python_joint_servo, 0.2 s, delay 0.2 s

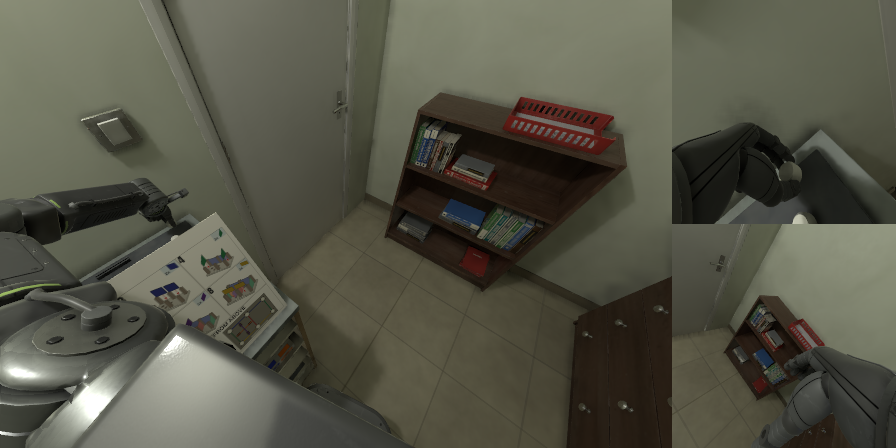R joints -23 134 46 93 111 -69 35, 526 -264 486, 0 0 -100, 100 0 0, 81, tips 13 -10 103, 18 89 104, 3 90 105, -10 90 102, -24 88 86. L joints 50 90 -83 74 55 -45 85, 364 719 52, 0 1 -100, -27 -96 -1, 18, tips 12 -23 104, 20 -52 106, 5 -54 105, -8 -33 48, -18 -33 44. Torso joints 851. Base. Head 23 49. Camera 126 33 599, 61 26 -75, 39 -92 0
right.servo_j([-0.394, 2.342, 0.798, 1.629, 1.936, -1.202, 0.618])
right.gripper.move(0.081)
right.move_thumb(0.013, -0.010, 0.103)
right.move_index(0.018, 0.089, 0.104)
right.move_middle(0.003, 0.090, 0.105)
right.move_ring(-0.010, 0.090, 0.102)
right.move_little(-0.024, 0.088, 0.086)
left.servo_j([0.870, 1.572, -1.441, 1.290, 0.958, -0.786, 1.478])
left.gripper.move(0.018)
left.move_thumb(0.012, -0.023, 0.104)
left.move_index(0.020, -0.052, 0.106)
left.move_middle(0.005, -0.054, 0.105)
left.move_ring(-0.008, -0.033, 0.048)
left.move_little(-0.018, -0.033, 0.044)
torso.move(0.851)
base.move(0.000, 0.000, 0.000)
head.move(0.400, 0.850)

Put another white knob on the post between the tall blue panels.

right.servo_j([-0.395, 2.343, 0.798, 1.628, 1.936, -1.201, 0.618])
right.move_ring(-0.011, 0.090, 0.102)
left.servo_j([0.955, 1.868, -1.386, 1.803, 0.914, -0.974, 1.525])
left.gripper.move(0.003)
left.move_thumb(0.014, -0.040, 0.099)
left.move_index(0.018, -0.041, 0.102)
left.move_middle(0.005, -0.047, 0.102)
left.move_ring(-0.009, -0.035, 0.047)
left.move_little(-0.018, -0.034, 0.043)
